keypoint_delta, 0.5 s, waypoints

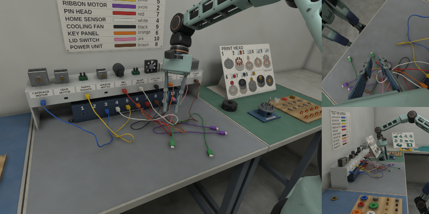R 56 324 587, -8 91 -40, -98 0 20, 25. Base. Camera 1263, 3 49 87, 100 -6 0

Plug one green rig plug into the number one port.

R502569441520518558518517541 B500500500
